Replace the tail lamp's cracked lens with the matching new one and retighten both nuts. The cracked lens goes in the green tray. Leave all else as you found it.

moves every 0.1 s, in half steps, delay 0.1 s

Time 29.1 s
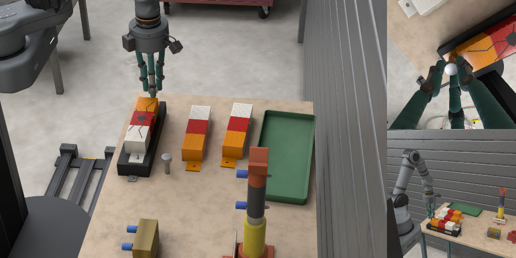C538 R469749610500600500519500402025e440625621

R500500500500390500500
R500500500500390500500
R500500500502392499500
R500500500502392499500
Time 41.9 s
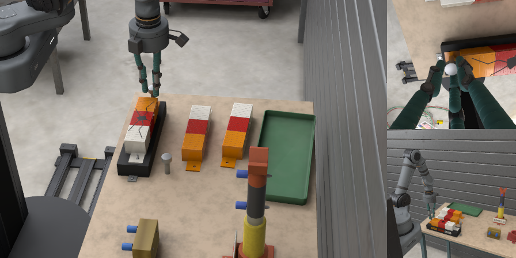C538 R469749610500600500556500417025e441624619

R500500500502392499500
R500500500502392499500
R501500502502390499500
R501500502502390499500
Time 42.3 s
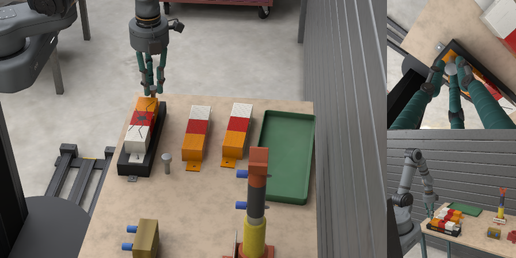C538 R469749610500600500599500486024e441623618

R501500502502390499500
R500500500502392499500
R500500500503392501500
R500500500503392501500
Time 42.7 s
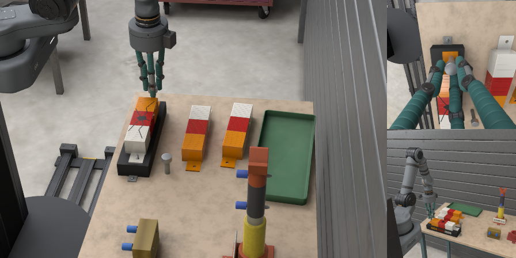C538 R469749610500600500570500572024e442622615

R500500500501390502500
R501500502501390502500
R500500500501390502500
R500500500501392502500
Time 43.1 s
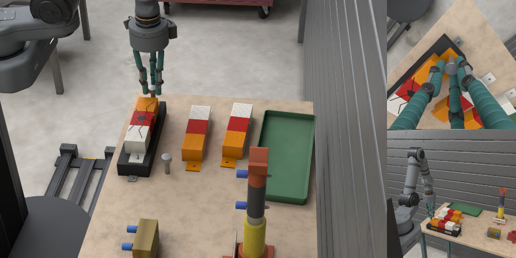C538 R469749610500600500504500600024e443622613

R500500500501392502500
R500498500501392502500
R500498500501390502500
R500496500500390500500
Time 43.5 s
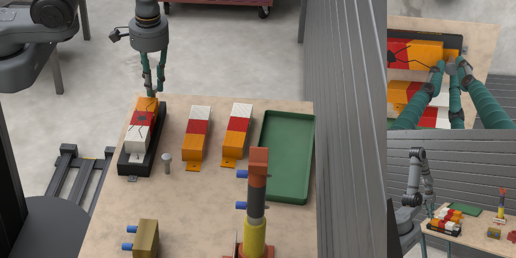C538 R469748610500600500429500570024e443622611

R500498500502392499500
R498498501502392499500
R500498500500392500500
R500498500500390500500
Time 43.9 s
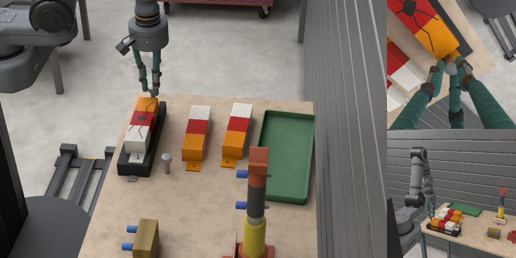C538 R469748610500600500400500495024e442621609

R500498500501392502500
R500498500501408502500
R500500500500428500500
R500500500500458500500
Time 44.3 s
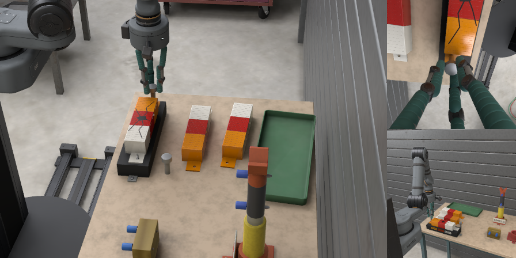C538 R469748610500600500430500428024e442622606

hold
R500500500500498500500
hold
R500498500500502500500
R500490500500510500500
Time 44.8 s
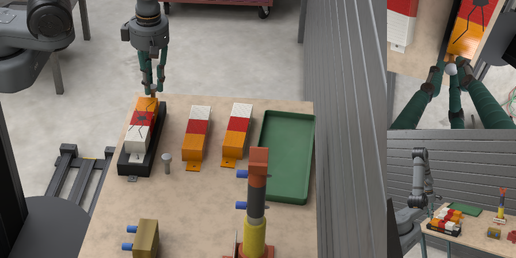C538 R469748611500600500440500420024e442622606

R500482500500522500500
R504480507500536500500
R510486515500550500500
R519510531500568500500
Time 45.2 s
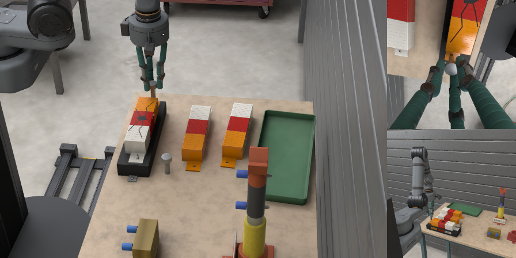C538 R469744611500600500428500431024e439620606

R529532546500582500500
R532546551497584499500
R529550550499580498500
R520544537501558497500
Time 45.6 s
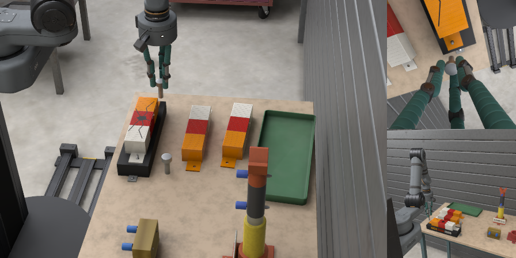C538 R475750620499600500402499482024e448624615

R515536522501536497500
R507526510502518499500
R502518503
R500510500
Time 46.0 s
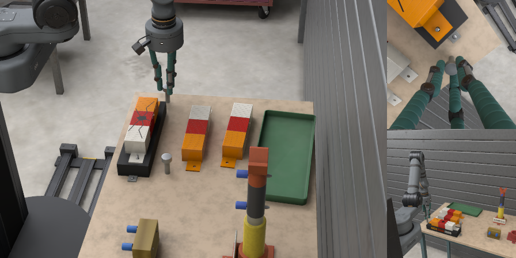C538 R478759626500600500401500514024e456631621

hold
hold
R500502500498500501521
hold
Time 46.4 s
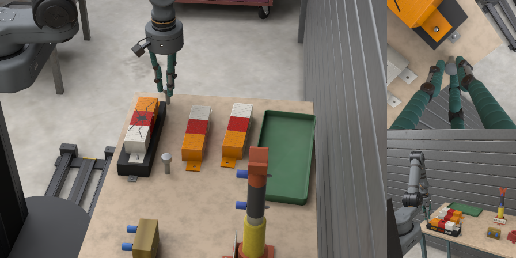C538 R478759626500600500401500513024e456631621

hold
R499500498
hold
hold
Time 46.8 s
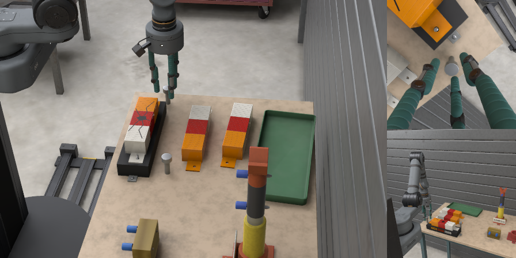C538 R478760626500600500401500514046e457631621

R500492500
R500478500
R497464492
R490452478499500496500
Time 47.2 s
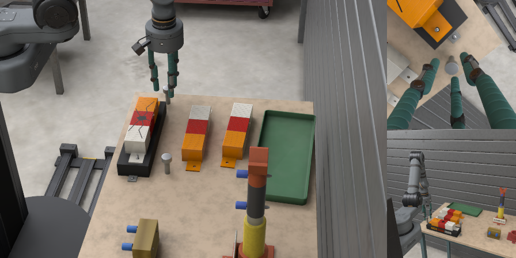C538 R478758625500600500401500514046e455630621

R487456470500500493540e451466480
R488474472499500496540
R493490478498498497540
R493494478498500497540
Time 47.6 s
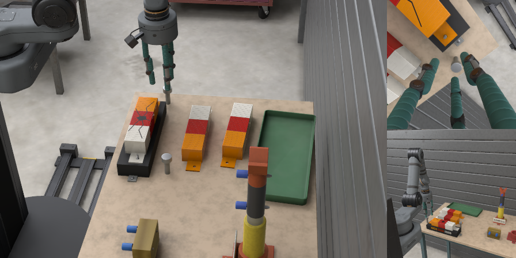C538 R476749620504600500401504513050e446623616

R490492478499502496540
R490492478499500496535
R490492478
R494492477499500496500
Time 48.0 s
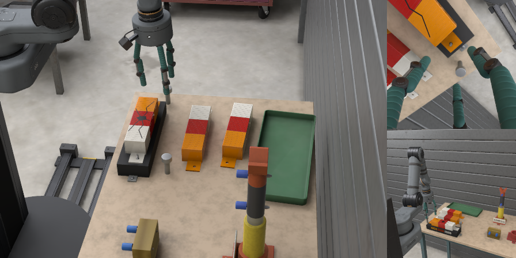C538 R474747615507600499401507513083e442621613

R494492477499500496500e481494472
R489492473499500496500e477496455
R485490460498500494500e464496440
R479490451499500491500e454496432
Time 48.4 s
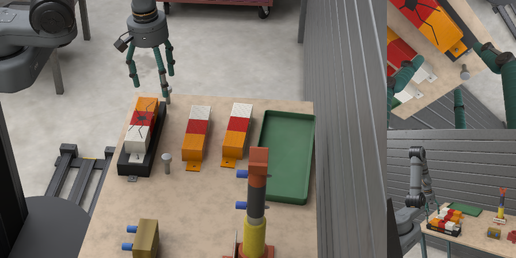C538 R472746610511599499401511513100e438620607

R477488448500500490500e450496433
R476490446499500488500e449498438
R475494430498500487500e439500431
R469496412499500484500e430506424
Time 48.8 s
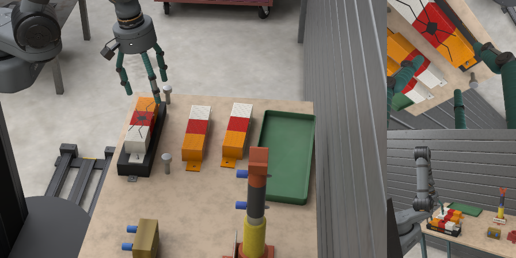C538 R468743599519598497403519513100e427619592

R475508423500500486500e441514438
R485524450499500491500
R500538476
R510542491
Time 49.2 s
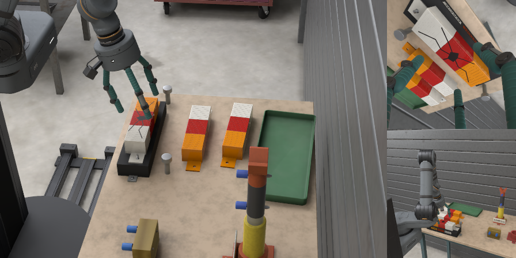C538 R463745583528596496405529512100e415622580

R512540497
R509532499
R504518499501500497500
hold
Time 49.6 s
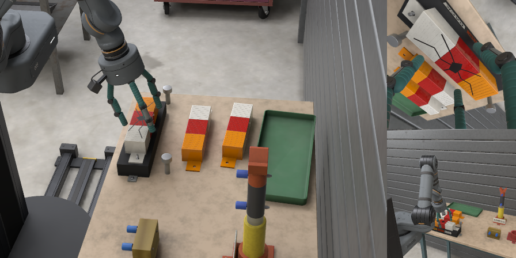C538 R465753582528596496405528512101e418630580

hold
hold
R499498503500500500460
R499498506498500501460
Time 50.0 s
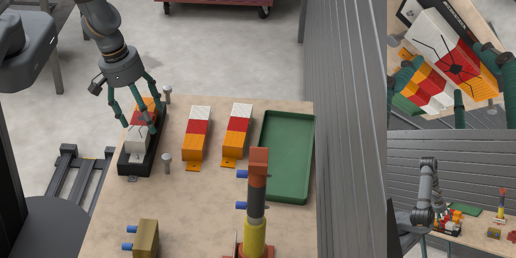C538 R465754582529596496405529512100e417631580

R499498503498500501460
R501496502500500500460
R500484500500500500460
R500470500500500500490
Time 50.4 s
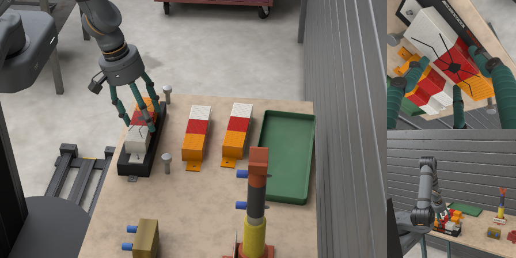C538 R465753583529596496405529512081e417629580

R502458499500500500490
R508454497500500500490
R532466493
R563482489498502501500e545492506
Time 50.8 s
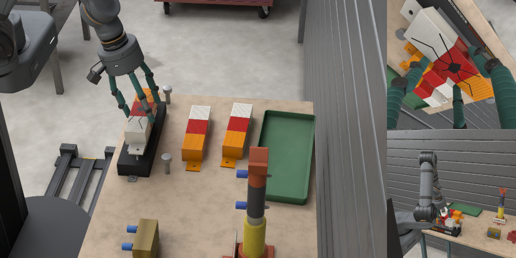C538 R466745582529596496405530512080e416623579

R593494483498504501500e564510505
R611496478500504500500e572522500
R622498473499504498500
R625502471
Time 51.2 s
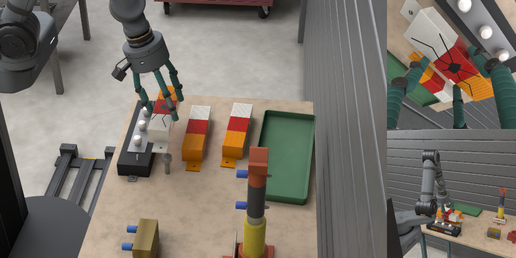C538 R484743579528596496405528514080e430624580

R625508471498504497500
R625510471
R624510469501504497500
R622510470
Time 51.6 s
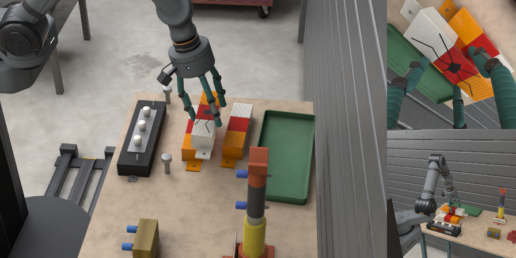C538 R511744574528596495405528516080e447633579

R624512472498504497500
R622514473
R613512474498504497500
R597510476
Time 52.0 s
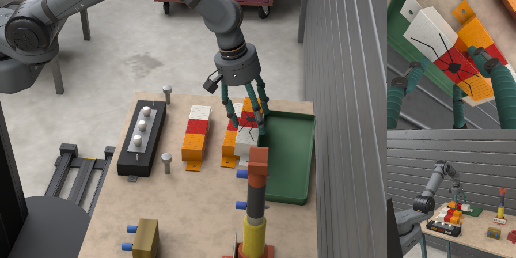C538 R540747568527596495406527519080e469654579

R573508480
R550506485497502495500
R527504489498502497500
R508500494
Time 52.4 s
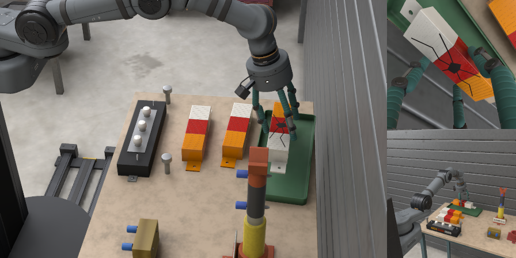C538 R554749565528596494406529520080e476666581

hold
hold
R502510499
R502522499
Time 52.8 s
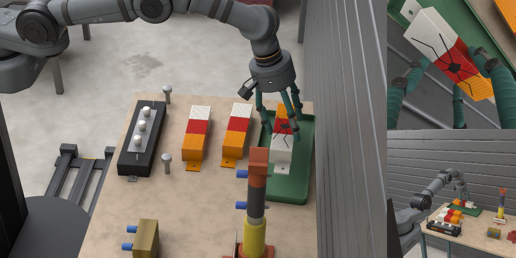C538 R555749565529596493407529520080e477668581

R504538499
R504546499498502501500
R504544499
R502534499
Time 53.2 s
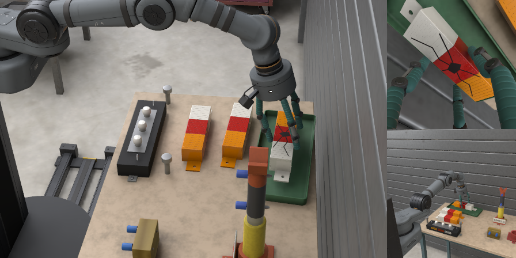C538 R555756564528596493407529521080e478673581

R501524497
R499516498
hold
R498506501
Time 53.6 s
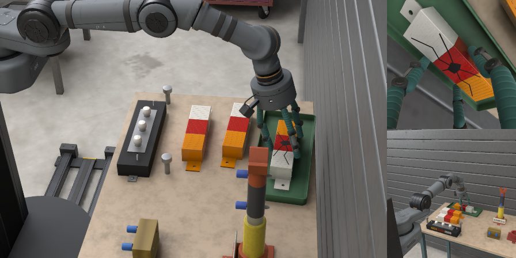C538 R556762564528596492407529521080e479677581

hold
hold
R500506500500500500513
hold
hold
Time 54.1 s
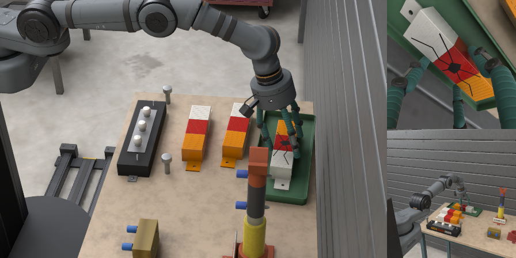C538 R556762564528596492407529521082e479677581

hold
hold
hold
R498492501
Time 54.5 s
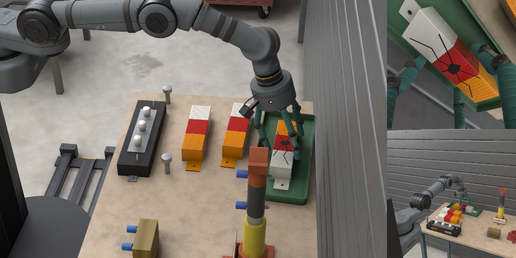C538 R556763564528596492407529521093e479677581

R494480502
R489468502
R488464503502502499500
R486470507506514501500
